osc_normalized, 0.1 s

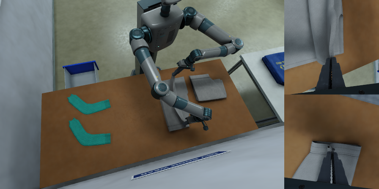R 756 -182 896, -7 -22 -97, -29 -93 23, 5. L 362 -27 968, -13 -41 -90, -27 -86 43, 3. Base. Camera 748 -632 2034, -31 23 -92, 52 86 4

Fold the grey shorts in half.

[0.005, 0.014, -0.029, -0.013, 0.005, 0.000, 1.00, 0.022, 0.073, -0.077, -0.023, 0.012, -0.001, 0.98, 0.000, 0.000, 0.000]
